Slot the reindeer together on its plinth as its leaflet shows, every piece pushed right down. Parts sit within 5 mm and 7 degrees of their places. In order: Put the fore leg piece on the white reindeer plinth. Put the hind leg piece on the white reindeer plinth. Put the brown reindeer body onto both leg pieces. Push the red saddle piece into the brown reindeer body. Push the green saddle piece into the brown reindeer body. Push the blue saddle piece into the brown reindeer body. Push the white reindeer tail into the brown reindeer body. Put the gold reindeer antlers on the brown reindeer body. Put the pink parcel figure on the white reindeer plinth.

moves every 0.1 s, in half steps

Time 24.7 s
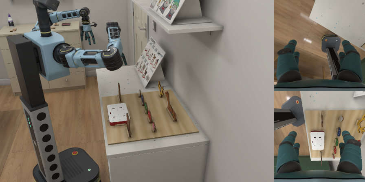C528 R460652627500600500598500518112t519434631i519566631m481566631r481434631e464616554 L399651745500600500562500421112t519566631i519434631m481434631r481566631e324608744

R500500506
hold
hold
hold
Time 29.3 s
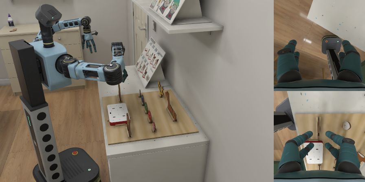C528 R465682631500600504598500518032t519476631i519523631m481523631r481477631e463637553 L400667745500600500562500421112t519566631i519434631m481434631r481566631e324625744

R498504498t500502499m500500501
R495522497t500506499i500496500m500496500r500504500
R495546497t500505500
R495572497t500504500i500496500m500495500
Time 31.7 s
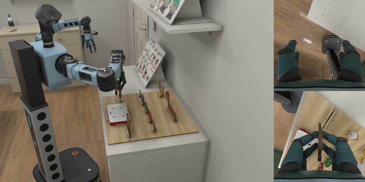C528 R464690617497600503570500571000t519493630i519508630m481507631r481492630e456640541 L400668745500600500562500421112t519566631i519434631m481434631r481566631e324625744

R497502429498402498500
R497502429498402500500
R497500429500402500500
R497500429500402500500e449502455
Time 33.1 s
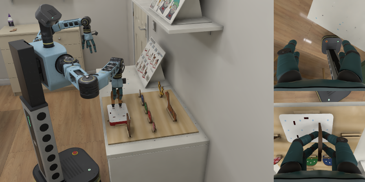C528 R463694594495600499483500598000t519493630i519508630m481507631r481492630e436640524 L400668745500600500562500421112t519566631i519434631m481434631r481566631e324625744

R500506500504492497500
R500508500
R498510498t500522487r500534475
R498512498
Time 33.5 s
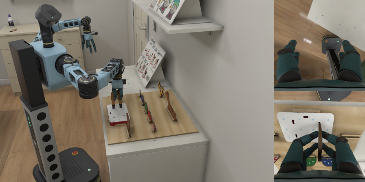C528 R463696595496600500479499598000t519493630i519508630m481507631r481492630e436640524 L400668745500600500562500421112t519566631i519434631m481434631r481566631e324625744

R498514498
R498518500
R498520500
R498520500
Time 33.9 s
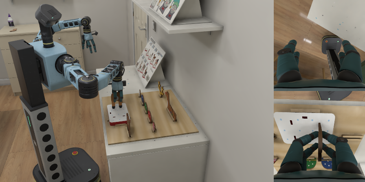C528 R463699595496600500479499598000t519493630i519508630m481507631r481492630e436640524 L400668745500600500562500421112t519566631i519434631m481434631r481566631e324625744

R500516498
R500510498
hold
hold
hold
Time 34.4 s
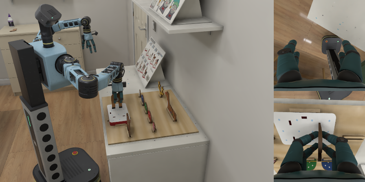C528 R463701595496600500479499598000t519493630i519508630m481507631r481492630e436640524 L400668745500600500562500421112t519566631i519434631m481434631r481566631e324625744

R498504500t500516491i500473483m500472482r500527483
Rt500506498i500490496m500490496r500510496
Rt500499500i500501500m500501500r500499500
R498502498t500497500i500503500m500503500r500497500
Rt500495500i500505500m500505500r500495500
R500494498t500485500i500515500m500516499r500485500
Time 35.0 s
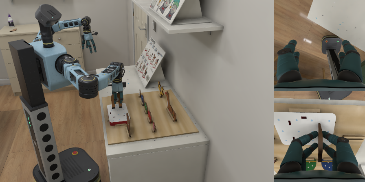C528 R463701595497600500479499598006t519489630i519512630m481510631r481488630e436640524 L400668745500600500562500421112t519566631i519434631m481434631r481566631e324625744

R498470498t500486501m500515500
R498440498i500509500m500510500r500491500
R498404500t500497500i500503500
R501380496500502500500
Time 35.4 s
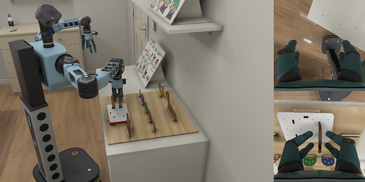C528 R463693595497600500479499598032t519476631i519524631m481524631r481476631e436639524 L400668745500600500562500421112t519566631i519434631m481434631r481566631e324625744

R507384474500520500500e498504498
R515404448498544500500e475510488
R522442421498570500500e453512476
R527472403498588500500
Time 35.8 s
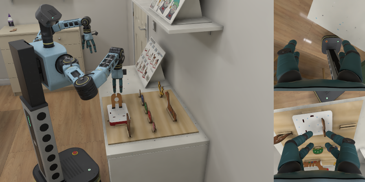C528 R466676588497600501499499600032t519476631i519524631m481524631r481476631e432641522 L400668745500600500562500421112t519566631i519434631m481434631r481566631e324625744

R531494393498598498500e423494468
R532502388498602498500e420474472 Le502498500
R532502388496604499500e427472479
R532502388496604499500e436474485
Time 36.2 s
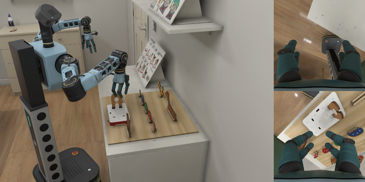C528 R471676570498600502553500585032t519476631i519524631m481524631r481476631e419638517 L400668745500600500562500421112t519566631i519434631m481434631r481566631e324625744

R534502388495604497500e450484491
R534506388495602497500e458488494
R534508386496594499500e469494496
R530514391498582498500
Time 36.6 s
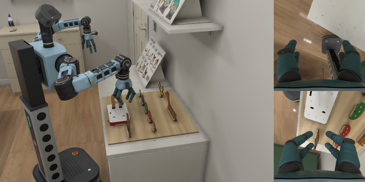C528 R477677552499600501591500542032t519476631i519524631m481524631r481476631e411636516 L400668745500600500562500421112t519566631i519434631m481434631r481566631e324625744

R527526403498556498500
R521536425
R512532453
hold
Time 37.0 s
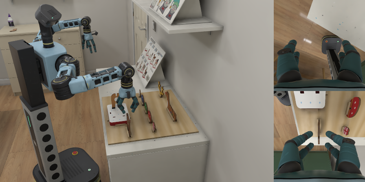C528 R481682539499600501598500519032t519476631i519524631m481524631r481476631e409636516 L400668745500600500562500421112t519566631i519434631m481434631r481566631e324625744

hold
hold
hold
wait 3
R498498502
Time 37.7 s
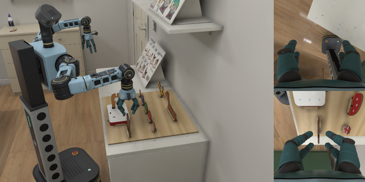C528 R481683538500600500598500519032t519476631i519524631m481524631r481476631e409636516 L400668745500600500562500421112t519566631i519434631m481434631r481566631e324625744

hold
hold
hold
hold
R495520497500502500500t500504500i500496500m500495500r500504500
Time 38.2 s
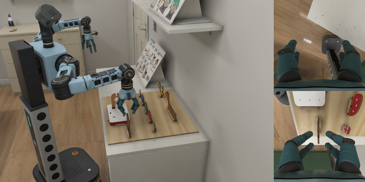C528 R481683538500600500598500519031t519476631i519524631m481524631r481476631e409636516 L400668745500600500562500421112t519566631i519434631m481434631r481566631e324625744

R495544497
R493570495i500496500m500495500r500504500
R495584497t500504500i500496500m500495500r500504500
R495582497i500496500m500495500r500504500e496508499
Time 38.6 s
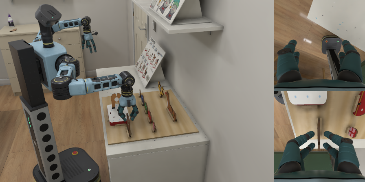C528 R481694537499600500598501518021t519481631i519519631m481518631r481481631e408636516 L400668745500600500562500421112t519566631i519434631m481434631r481566631e324625744

R496570499t500504500i500496500m500495500r500504500e502510500
R496542501t500504500i500496500m500495500r500504500e502512500
R496520501i500496500m500495500r500504500e500502500
Rt500504500i500496500m500495500r500504500e500502500
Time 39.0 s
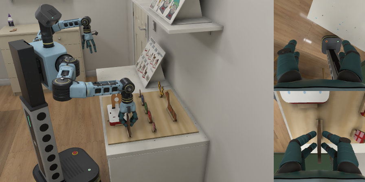C528 R481702537500600500598500518012t519486631i519514631m481512631r481486631e408637515 L400668745500600500562500421112t519566631i519434631m481434631r481566631e324625744

Rt500504500i500496500m500495500r500504500
Ri500496500m500495500r500504500
Rt500504500i500496500m500495500r500504500
Ri500496501m500500499r500504501
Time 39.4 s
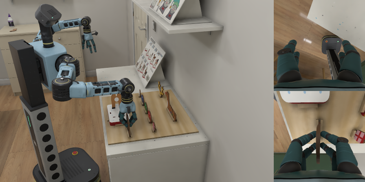C528 R481702537500600500598500518004t519490631i519510631m481509632r481489631e408637515 L400668745500600500562500421112t519566631i519434631m481434631r481566631e324625744

R498494500t500499500i500496500m500500499r500499500
R500474500t500503499i500495498m500492497r500506498
R498450502500498500500t500513494i500481489m500476488r500520489
R494434511500486500500t500523487i500470479m500466478r500533479
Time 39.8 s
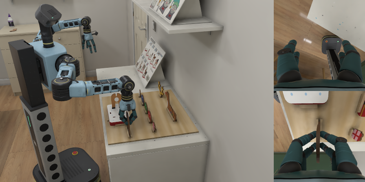C528 R481697537500600500598500518000t519490630i519507630m481506631r481490631e408637515 L400668745500600500562500421112t519566631i519434631m481434631r481566631e324625744

R486432523500468500500t500524485i500467476m500465474r500536474
R479452541500444500500i500468477m500466475r500536474
R473474554500422500500t500523487e496504499
R471492560500410500500t500522487e500506500
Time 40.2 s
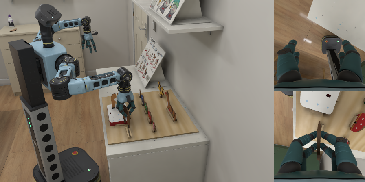C528 R478690544500600500587500549000t519492630i519507630m481506630r481490631e407636515 L400668745500600500562500421112t519566631i519434631m481434631r481566631e324625744

R469498565500404500500e502508500
R469500565500402500500e506504501
R467500565500402502500e506504499
R467500565500402502500e514504501
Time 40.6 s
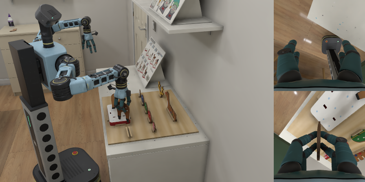C528 R473690555500600499547500588000t519492630i519507630m481506630r481490631e407637515 L400668745500600500562500421112t519566631i519434631m481434631r481566631e324625744

R467500565500402502500e516506501
R469500565500402500500
R471504562502408500500
R474514556502432500500
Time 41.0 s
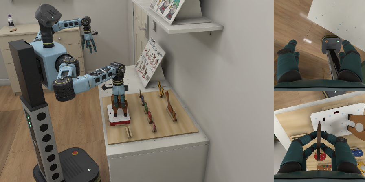C528 R468690566501600499494501600000t519492630i519507630m481506630r481490631e410638516 L400668745500600500562500421112t519566631i519434631m481434631r481566631e324625744

R476524545502462502500
R485522527
R490514512500496500500
hold
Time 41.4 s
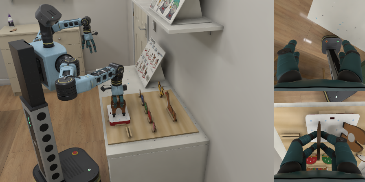C528 R466694571500600500483500598000t519492630i519507630m481506630r481490631e412637516 L400668745500600500562500421112t519566631i519434631m481434631r481566631e324625744

R498500500500500500500
hold
hold
hold
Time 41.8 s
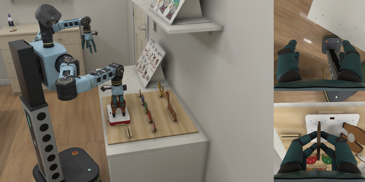C528 R466694571500600500483500598000t519492630i519507630m481506630r481490631e413637516 L400668745500600500562500421112t519566631i519434631m481434631r481566631e324625744

R498492500500496498500
R498484502500492498500
hold
hold
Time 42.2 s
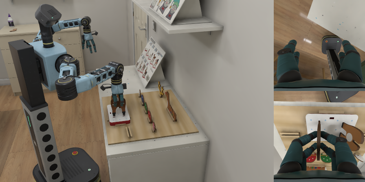C528 R466692571501600500480501598000t519492630i519507630m481506630r481490631e413637516 L400668745500600500562500421112t519566631i519434631m481434631r481566631e324625744

R498496500i500468476m500467476r500536473
hold
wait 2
R496502499
R496504499498498500500
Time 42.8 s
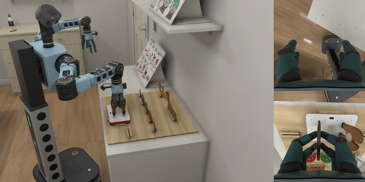C528 R466692571501600500479501598000t519492630i519507630m481506630r481490631e413637516 L400668745500600500562500421112t519566631i519434631m481434631r481566631e324625744

R496506499
R498508498
R498512498
R498516498
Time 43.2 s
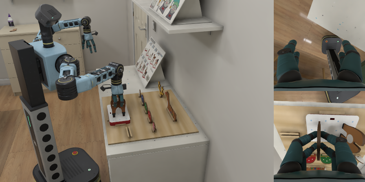C528 R466693571500600499478501598000t519492630i519507630m481506630r481490631e413637516 L400668745500600500562500421112t519566631i519434631m481434631r481566631e324625744

R498518498e500508498
R498520498e502506502
R498520498
R498518498
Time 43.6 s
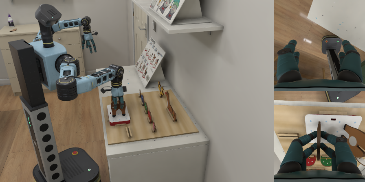C528 R466697571500600499478501598000t519492630i519507630m481506630r481490631e413637516 L400668745500600500562500421112t519566631i519434631m481434631r481566631e324625744

R498510500
hold
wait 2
R498502498t500511495i500482490m500482490r500521489
R498504498t499500500i500501500m500500501r500499500
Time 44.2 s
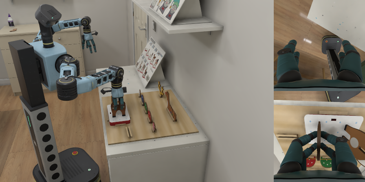C528 R466698571500600499478501598000t519491630i519508630m481506631r481490631e413637516 L400668745500600500562500421112t519566631i519434631m481434631r481566631e324625744

R498502498t500498500i500502500m500502500r500498500
Rt500496500i500504500m500504500r500496500
R500500498t500489500i500511500m500513499r500490500
R498492498t500486501i500514500m500516499r500488500
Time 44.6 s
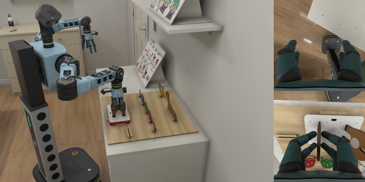C528 R466698571500600499478501598015t519483630i519515630m481514631r481483631e413637516 L400668745500600500562500421112t519566631i519434631m481434631r481566631e324625744

R498470500t500491501i500510501m500512500r500492500
R498444500m500505500
R506412501
R520394500500506500500e529506505
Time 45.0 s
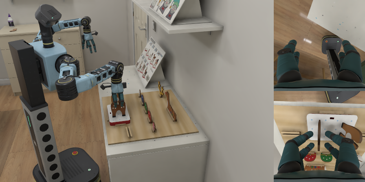C528 R466688571501600499479501598029t519477631i519522631m481522631r481478631e413637516 L400668745500600500562500421112t519566631i519434631m481434631r481566631e324625744

R560412503500532500500e563504513
R599448506502562500500e592498525
R630484510502586500500e608498535
R644506510500596500500
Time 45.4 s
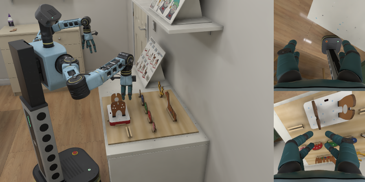C528 R482680572499600499513501599029t519477631i519522631m481522631r481478631e426637519 L400668745500600500562500421112t519566631i519434631m481434631r481566631e324625744

R646518509500598498500
R644524510500600498500
R642528510499600496500
R642532510499600496500
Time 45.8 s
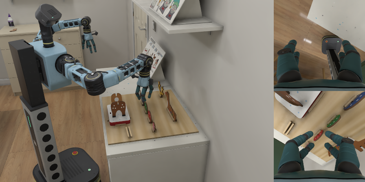C528 R507684573498600500564501577029t519477631i519522631m481522631r481478631e443638529 L400668745500600500562500421112t519566631i519434631m481434631r481566631e324625744

R644536510499600496500
R644540510499598494500
R642542510499588494500
R634542510499574494500
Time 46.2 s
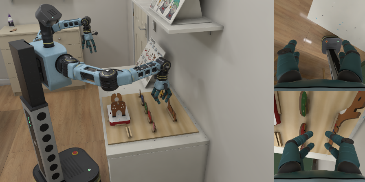C528 R531690575498600501594502533029t519477631i519522631m481522631r481477631e459641545 L400668745500600500562500421112t519566631i519434631m481434631r481566631e324625744

R611542508499550494500
R583538507
R547526503
R523512502497502496500
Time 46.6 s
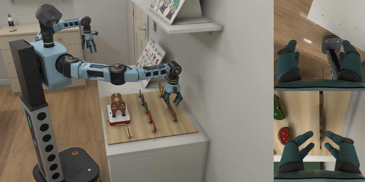C528 R544696576499600501598501517029t519477631i519522631m481522631r481477631e468643565 L400668745500600500562500421112t519566631i519434631m481434631r481566631e324625744

hold
R500500500
hold
hold
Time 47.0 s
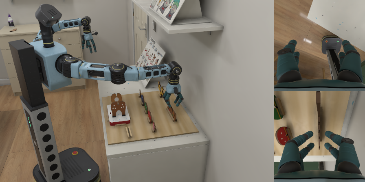C528 R545697576500600500598500517029t519477631i519522631m481522631r481477631e469643567 L400668745500600500562500421112t519566631i519434631m481434631r481566631e324625744

R496524501t500504500i500494500m500496500r500505500
R496548501498500498500
R496566501t500504500m500496500
R496564501t500504500i500494500m500496500r500505500
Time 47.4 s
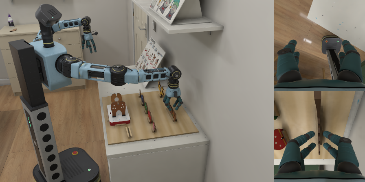C528 R545704576500600499598500517019t519481631i519517631m481518631r481482631e469645567 L400668745500600500562500421112t519566631i519434631m481434631r481566631e324625744

R496544501t500504500i500495500m500496500r500505500
R496522501t500504500i500494500m500496500
Rt500504500i500494500m500496500r500505500
Rt500504500i500494500m500496500r500505500
